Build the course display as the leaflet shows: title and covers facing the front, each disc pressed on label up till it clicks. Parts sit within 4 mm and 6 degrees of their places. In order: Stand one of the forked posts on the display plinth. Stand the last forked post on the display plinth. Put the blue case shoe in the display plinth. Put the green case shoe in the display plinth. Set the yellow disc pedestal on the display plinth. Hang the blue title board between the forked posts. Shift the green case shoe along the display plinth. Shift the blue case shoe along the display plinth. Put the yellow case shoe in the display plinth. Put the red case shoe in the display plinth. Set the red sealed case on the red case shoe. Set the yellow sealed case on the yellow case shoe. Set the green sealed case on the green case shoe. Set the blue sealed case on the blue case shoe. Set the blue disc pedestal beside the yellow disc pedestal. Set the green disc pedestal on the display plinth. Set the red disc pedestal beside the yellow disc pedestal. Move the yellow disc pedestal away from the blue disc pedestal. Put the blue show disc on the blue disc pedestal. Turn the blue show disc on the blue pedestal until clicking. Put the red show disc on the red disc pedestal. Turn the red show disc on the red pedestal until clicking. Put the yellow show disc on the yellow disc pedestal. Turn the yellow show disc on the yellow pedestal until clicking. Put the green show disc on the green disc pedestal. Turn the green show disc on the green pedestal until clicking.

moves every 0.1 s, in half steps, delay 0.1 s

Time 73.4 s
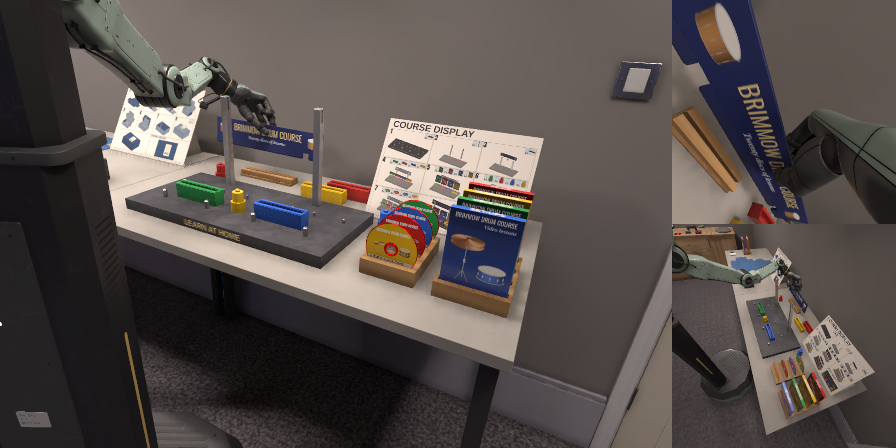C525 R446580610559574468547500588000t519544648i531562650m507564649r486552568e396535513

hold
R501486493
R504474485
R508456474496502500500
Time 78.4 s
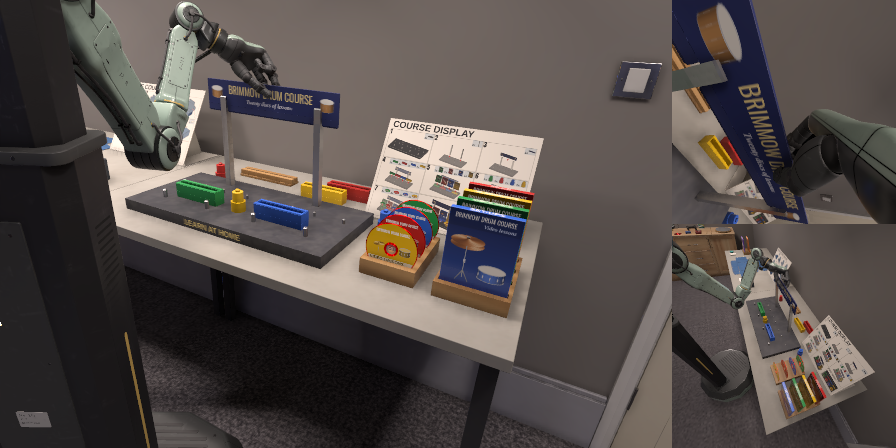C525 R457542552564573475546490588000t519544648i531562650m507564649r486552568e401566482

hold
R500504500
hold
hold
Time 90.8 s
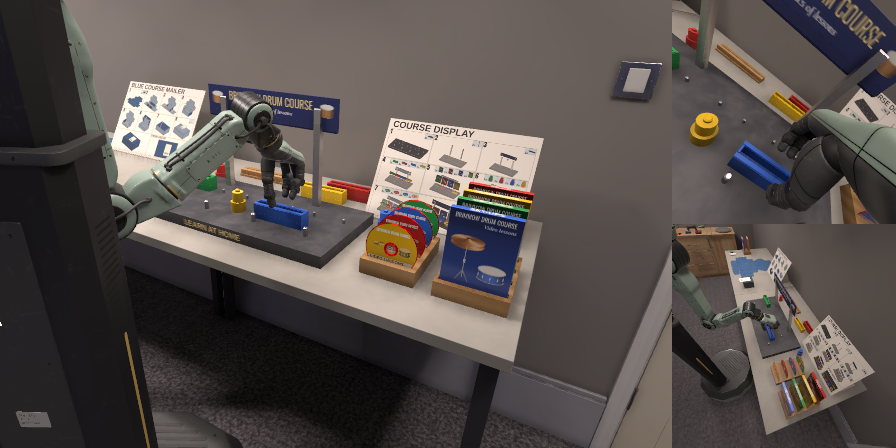C525 R470600501500600500547500588051t519521649i531591650m508591650r486548580e396582430

R500530500t500504500i500494500m500495500
R500526500t500504500i500494500m500495500
R500520500t500504500i500493500m500495500
R500510500500500500500t500504500i500493500m500495500
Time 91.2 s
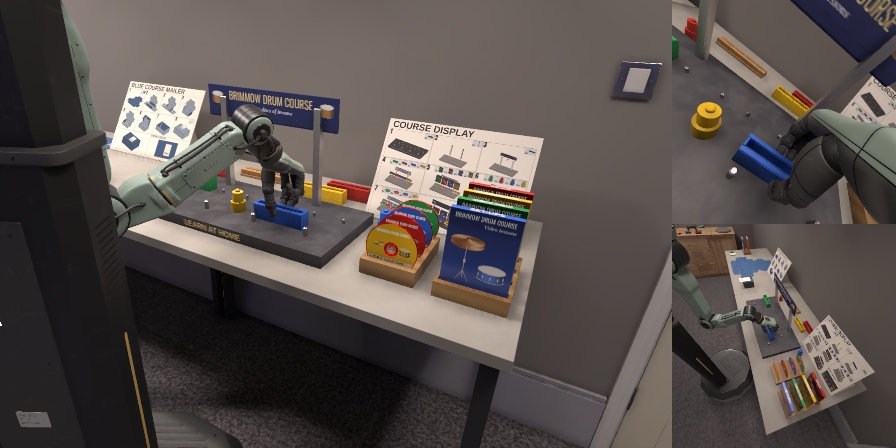C525 R470606500500600500548500588039t519526649i531584650m508584650r486548580e393582429

Rt500504500i500493500m500495500
Rt500499500i500498499m500495500
Rt500501500i500497499m500499500
Rt501510498i499494498m500497498r500500498
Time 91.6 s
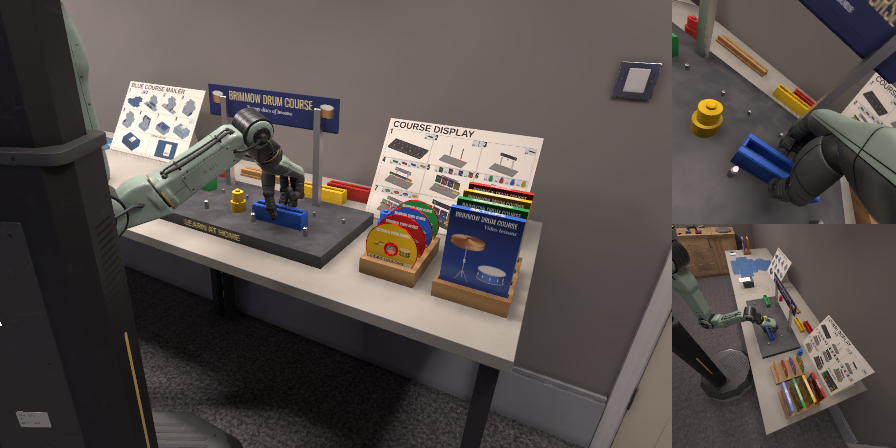C525 R470607501500600500548500588034t519526649i531579650m508580650r486548580e393582429

Rt502519496i499491498m500495497r500500496
Rt502523494i498489497m499492497
Rr500500496
R500498500i498488497m499491497r500500497
R499486503r500500497
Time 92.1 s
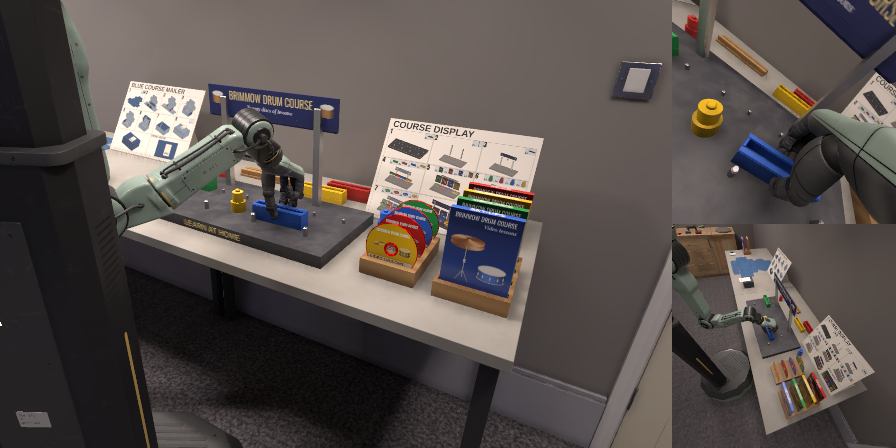C525 R470607500500600500548500588031t519530648i531578650m508580649r486548575e393582429

R499470507r500501497
R497464526
R492466545r500501497
R491474561498500501500
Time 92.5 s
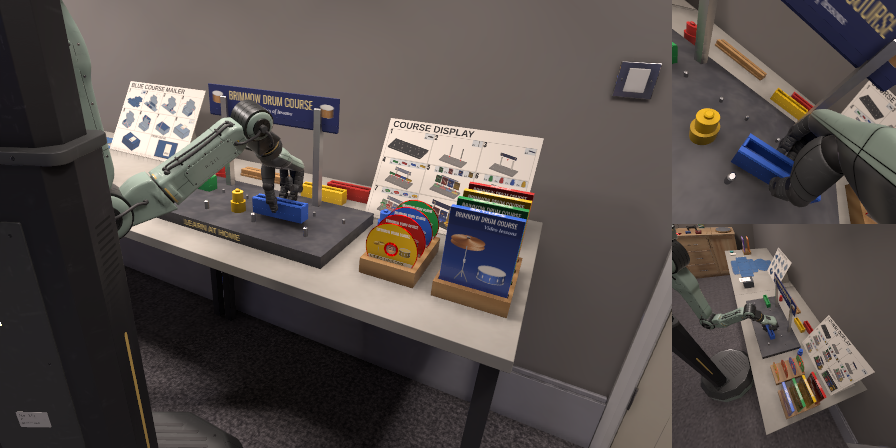C525 R470601504500600500548500588031t519529648i531578650m508580649r486549572e398582432

R489484571r500501497
R489496571
R488504565503498501500
R491510548r500502499
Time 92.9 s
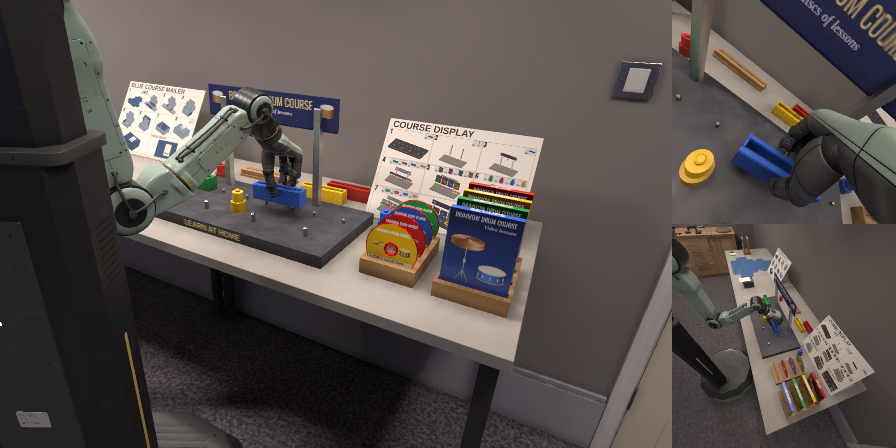C525 R467599519500600499548501588031t519529648i531578650m508580649r486550569e403581439

R495512531
R499512516
R498510505502500499500
R499506498
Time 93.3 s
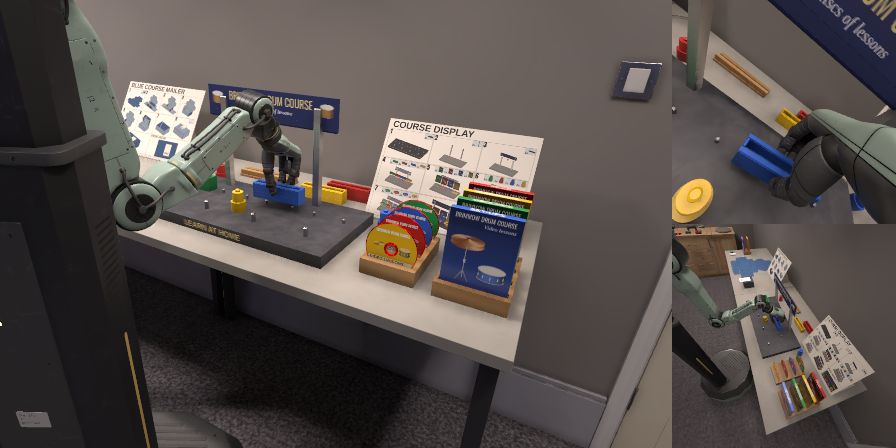C525 R467601526500600500547501588031t519529648i531578650m508580649r486552568e404581440

R499502498
hold
R500500500
hold
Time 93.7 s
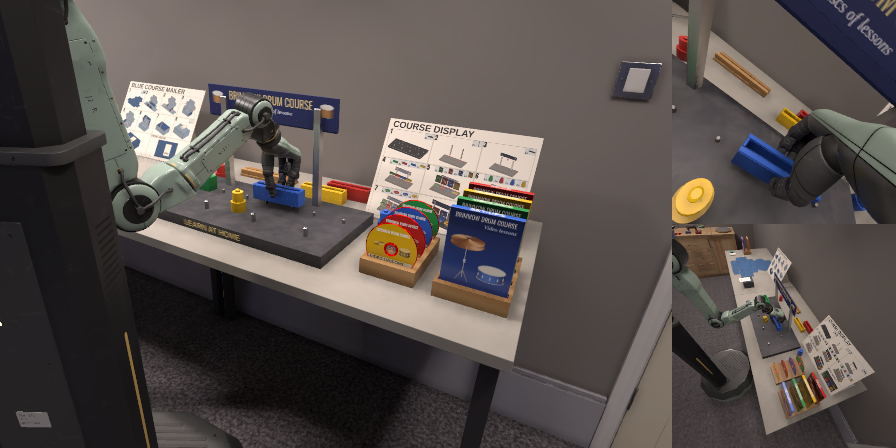C525 R466602525500600500547500588031t519529648i531578650m508580649r486552568e403581440

hold
R502500504503504503500
R504504505504506505500
R503514503
R501522502
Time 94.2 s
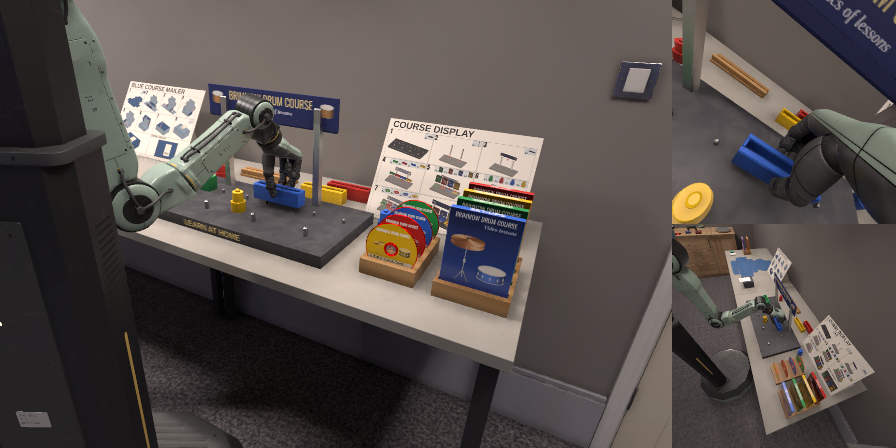C525 R467603526498600502549499587031t519529648i531578650m508580649r486552568e403581440

R498524501
R498522501
R500514500
hold
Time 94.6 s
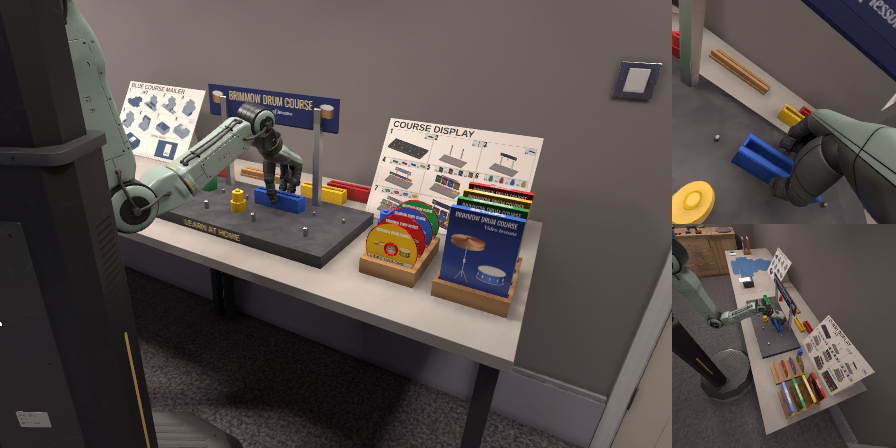C525 R467607526498600502549499587030t519529648i531578650m508579649r486552568e402581438

hold
Rt501511498i499494499m500496499
R500504500t500501500i500500501m500499500
Rt500499500i500501500m500501500
R500504500
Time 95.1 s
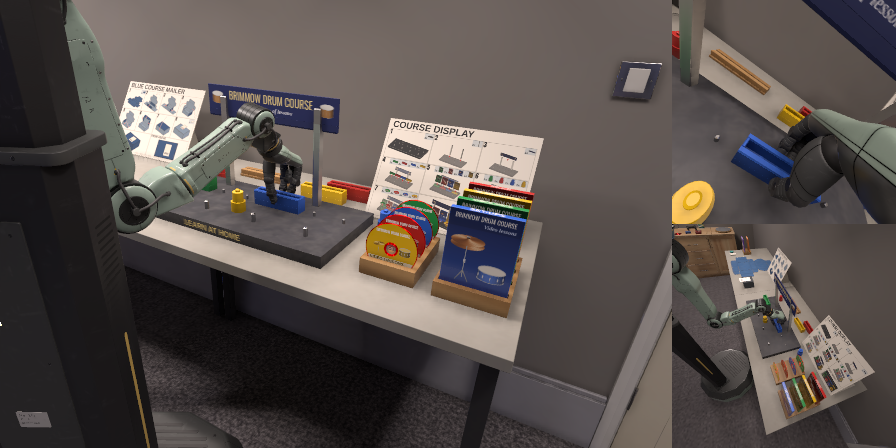C525 R467607527498600502549499587033t519527649i531579651m508580649r486552568e402581438

R499502498t500499500i500501499m500501500
R499496498i500501500m500501500
R500488500t500496500i500505500m500506500r500500501
R500480500t500492500i500511500m500510500r500498505
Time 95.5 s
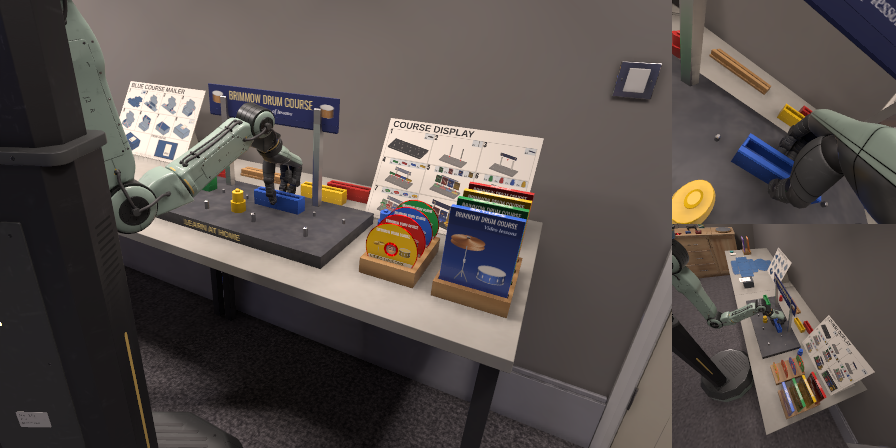C525 R467606526498600502549499587037t519526649i531581651m508582649r486552568e402581439

R500470500t500491500i500512499m500511500r500499506
R500466500499500498500t500495500r500499506
R499470503494500487500t500499500r500499506
R496476506487498473500i500501500r500498505
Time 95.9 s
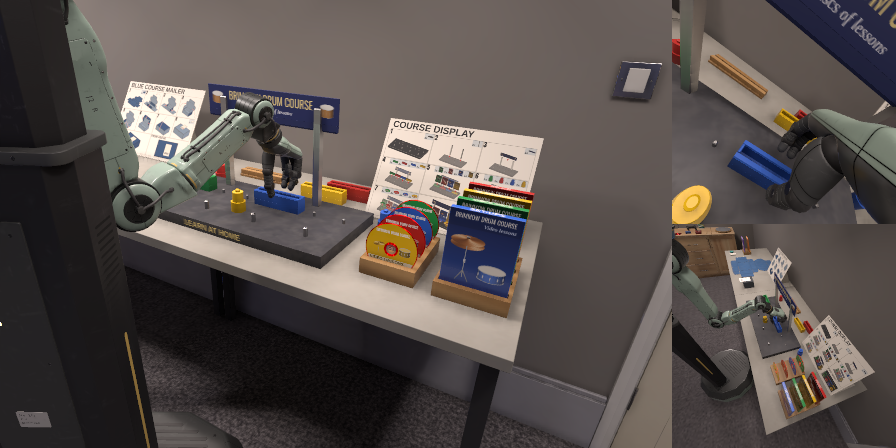C525 R467600526502600501549499587055t519518649i531593650m508593649r486550575e403581440

R492482510482496460500r500498504
R491484513477496451500
R491488515478494444500
R491490519486494440500r500500501
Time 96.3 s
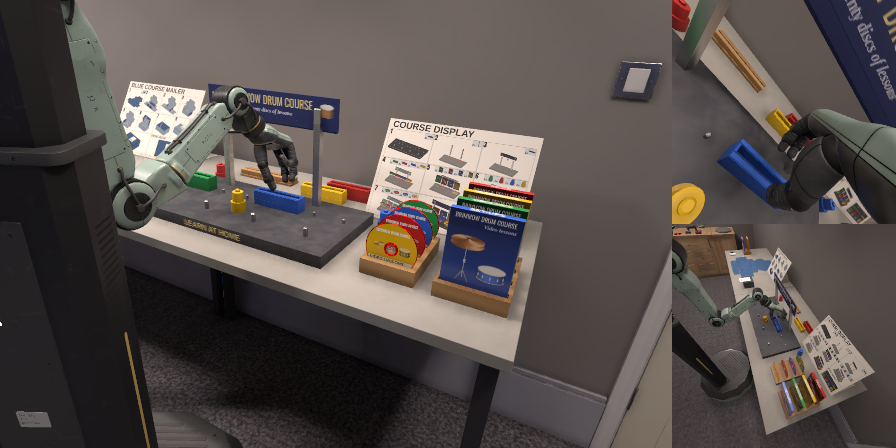C525 R467596528537592486546495589055t519519649i531593650m508593649r486548579e399581440

R491494524497492437500
R493496528507490439500
R497498532513488448500
R505504540515488456500
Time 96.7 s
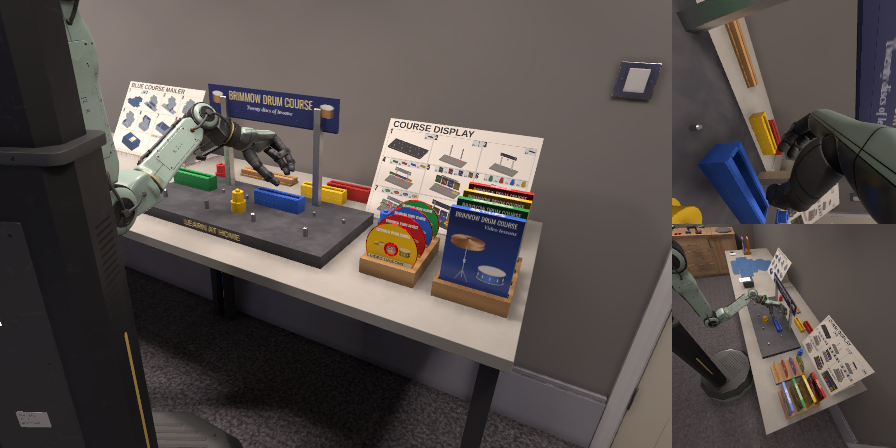C525 R467593535573568491534475591055t519519649i531593650m508593649r486548580e393582432

R522512554514492469500
R543518568512498483500
R561522580508506498500
R572526586503512512500
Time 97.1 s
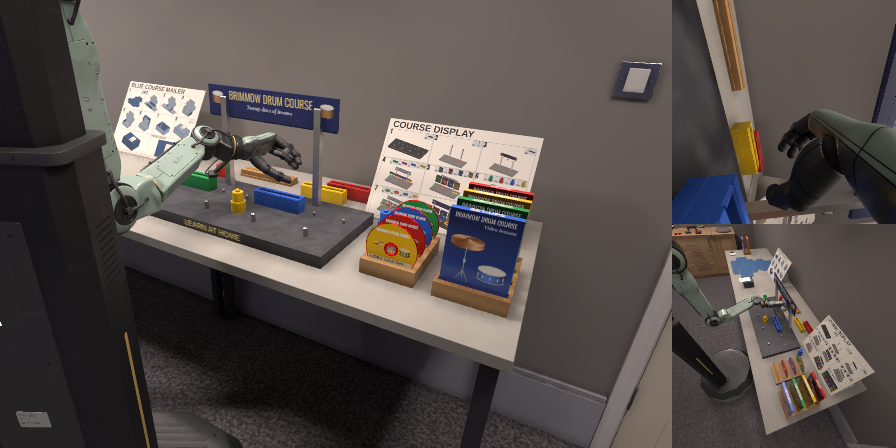C525 R476596549582557497528464589055t519519649i531593650m508593649r486548580e396581441

R574526580502512519500
R568524570501512522500
R550522552501510517500
R533518533501506513500
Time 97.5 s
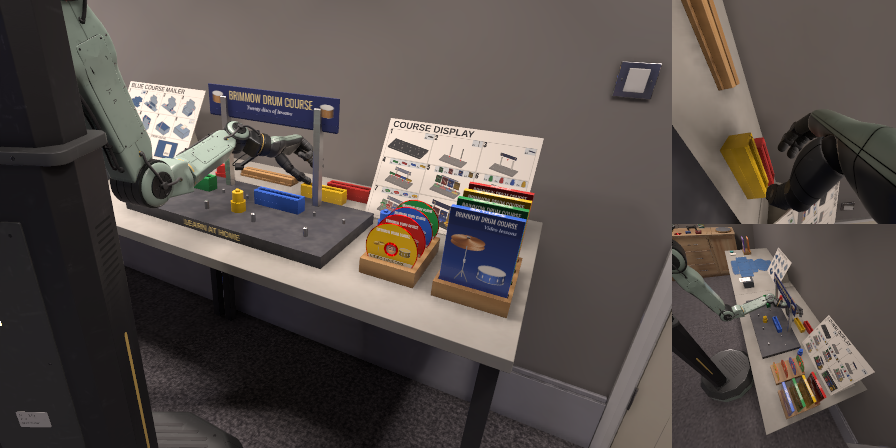C525 R489602564574566490541468585055t519519649i531593650m508593649r486549580e405575462

R517516514
R508512503
R502510499
hold
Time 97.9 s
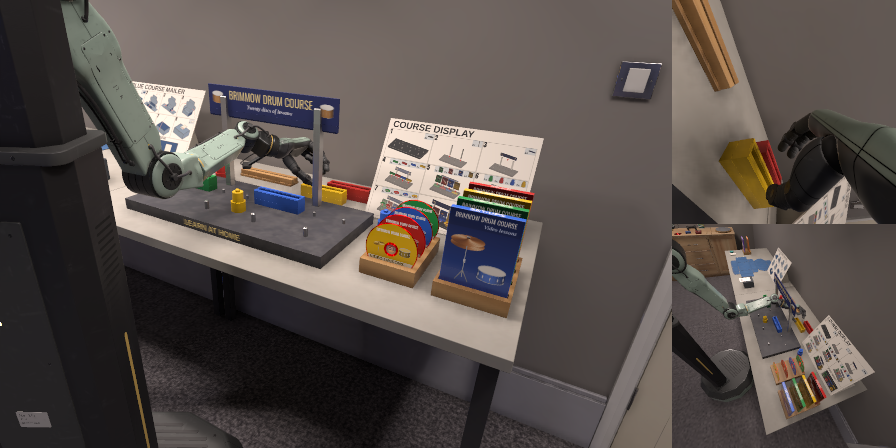C525 R492605566572569489543469585055t519519649i531593650m508593649r486548580e407574465

hold
hold
hold
R500516500t500503500i500498500m500498500
R500532500t500505500i500496500m500496500
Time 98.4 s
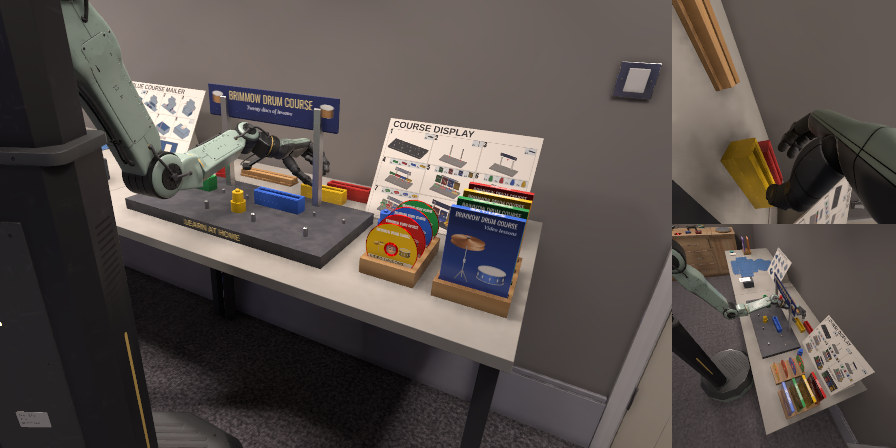C525 R492606566572569489543469585054t519519649i531593650m508593649r486549580e407574465

R500540500i500496500
R500538500t500505500i500495500m500496500
R500534500t500504500i500496500m500496500
R500526500t500504500i500496500m500496500
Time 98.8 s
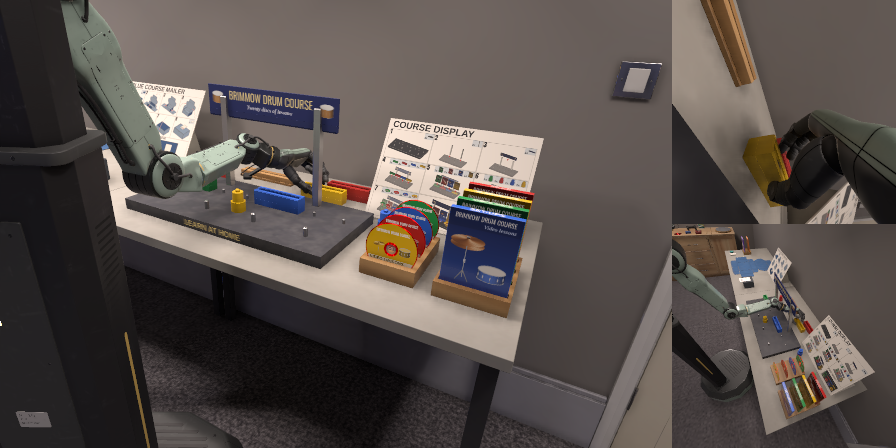C525 R492615566572569489543469585043t519525649i531587650m508588649r486548580e407574465

R498516501t500504500i500496500m500496500
Rt500504500i500496500m500496500
R500500500t500504500i500496500m500501500
Rt501499500i500496500
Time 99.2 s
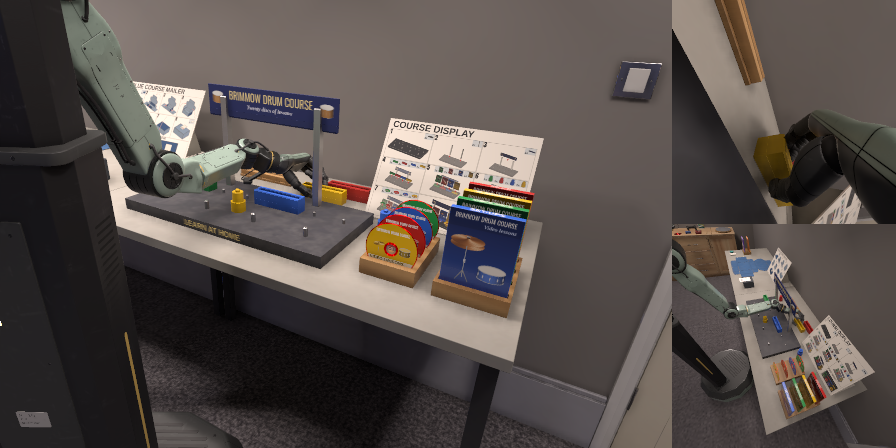C525 R492616566572569489543468585037t519528649i531582650m508585650r486548580e407574465

Ri500496500
Rt500502499i500501500m500499500
Rt501511498i500498499m500496499r500500498
Rt501518496i499494498m500492498r500500496
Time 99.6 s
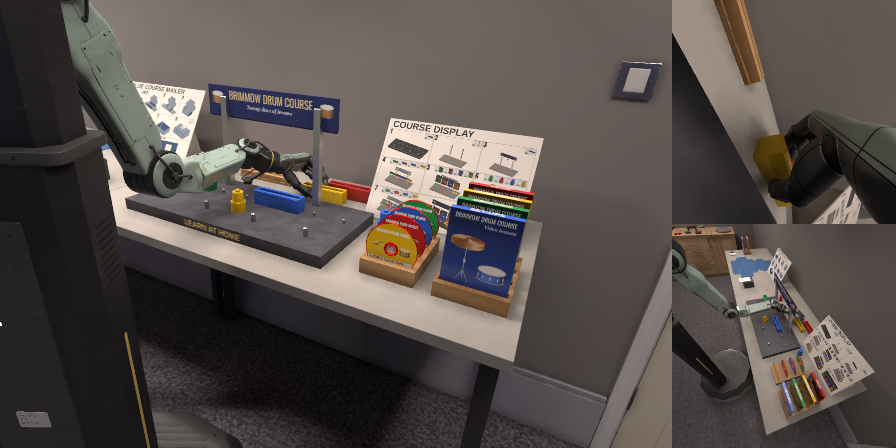C525 R492616566572569489543469585036t519529648i531581650m508586650r486549580e407574465

R499498498t502521495i499490497m500490497
R497484497r500500496
R491468495i499490498r500500497
R472460487499500498500t501519495r500500497
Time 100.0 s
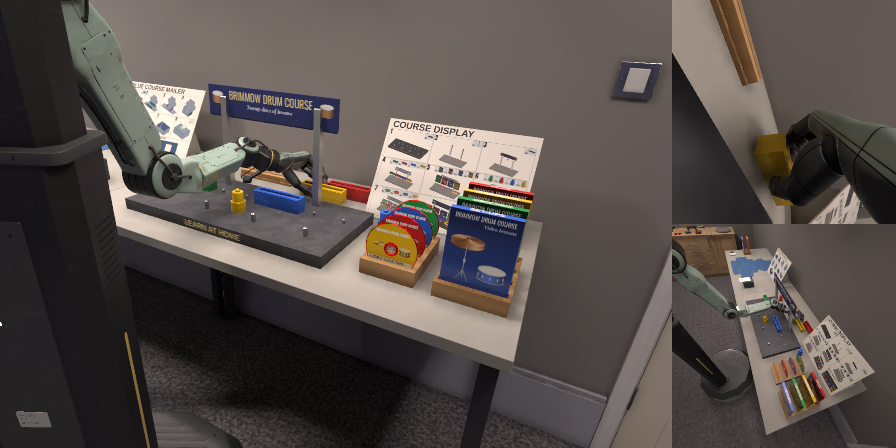C525 R491613566572569490543468585033t520531648i531580649m508585649r486549574e407574464

R448460473r500501497
R427456461499502498500r500501497
R413454454
R409454447r500501497
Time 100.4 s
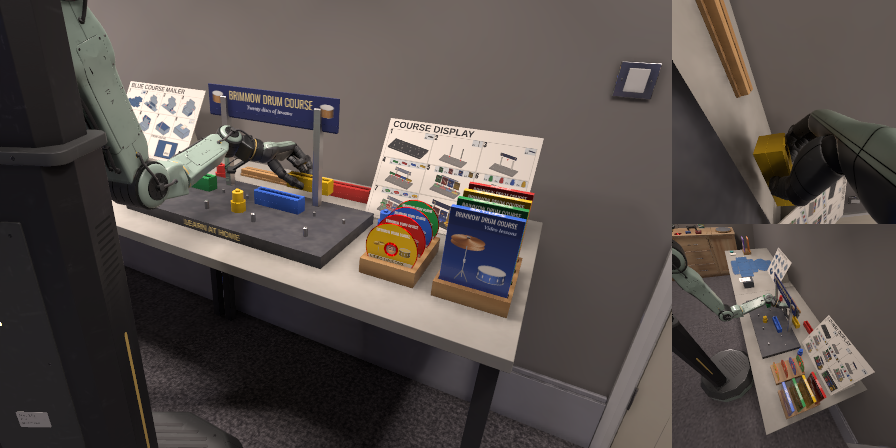C525 R476604558572568489542468585033t520531648i531580650m508585649r486550571e400579454

R415456440
R436460433500504500500
R459464426r500501498
R487468420
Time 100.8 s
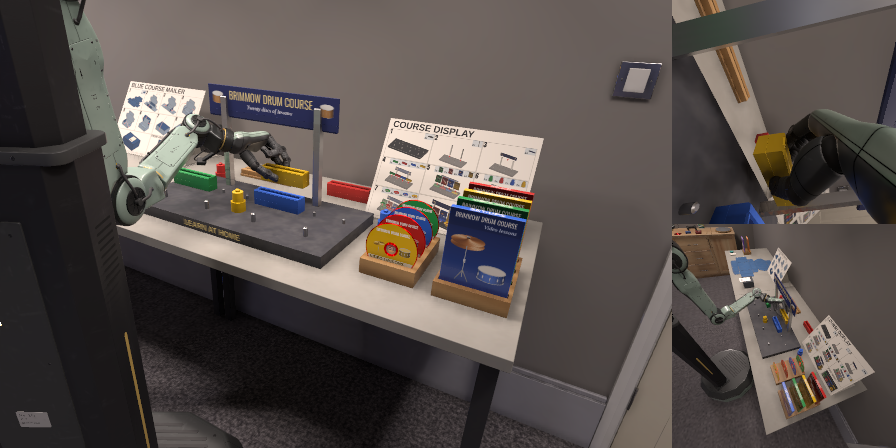C525 R461595544572568489543468584033t520531648i531580650m508585649r486551569e394582440

R513470415
R541474406
R560478402
R572482407
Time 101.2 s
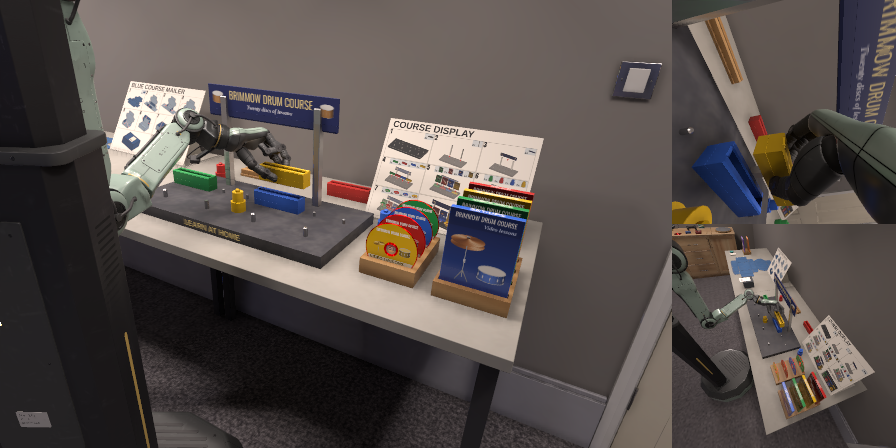C525 R469589524572569489544468584033t520531648i531580650m508585649r486551567e391582424

R574486417
R575492434
R574498455
R568508480
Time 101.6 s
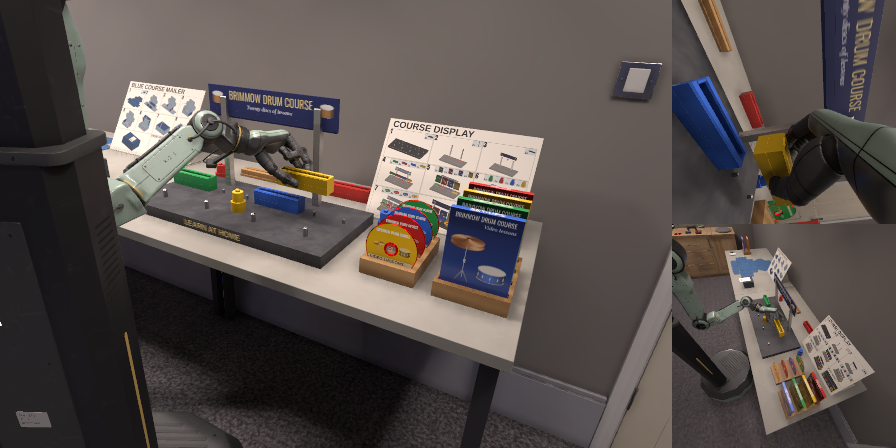C525 R485587509572569489544468584033t520531648i531580650m508585649r486551567e387582421

R561522498497502499500
R548542504
R533558505500502500500
R518556505
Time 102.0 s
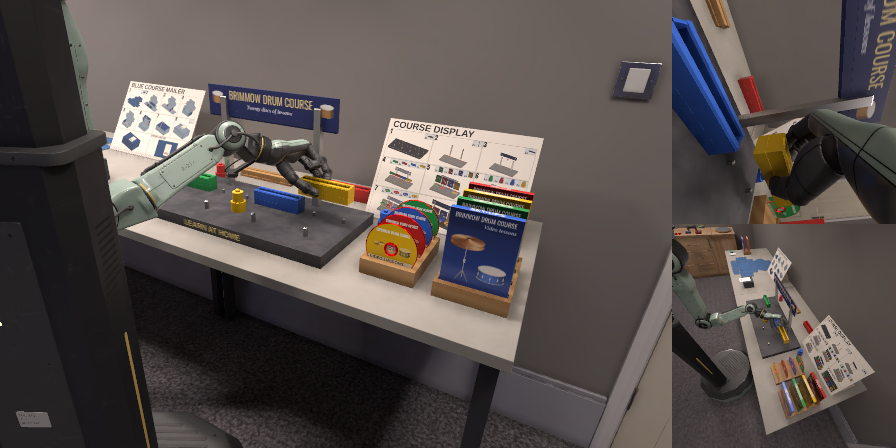C525 R496596508571569487545469584033t520531648i531580650m508585649r486551567e389582425

R506546504
R501532502
R498518501
R498508501t500519495
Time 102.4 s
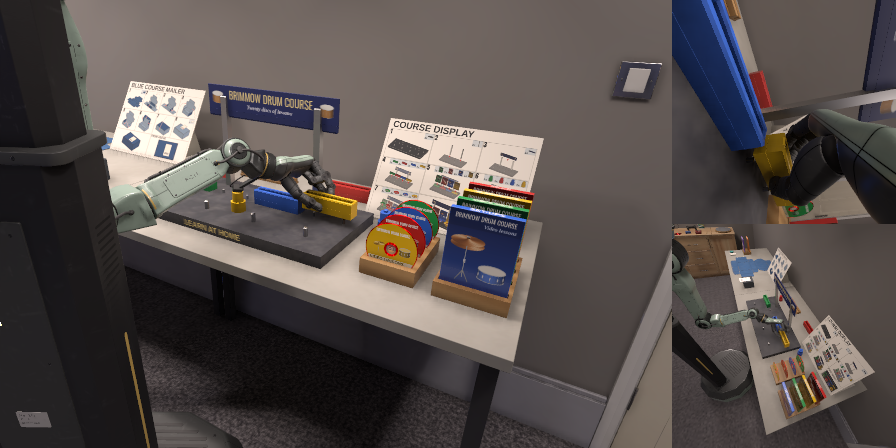C525 R497603509572569487545469584033t520531648i531580650m508585649r486551567e389582424

hold
hold
hold
hold
R501500502496498500500
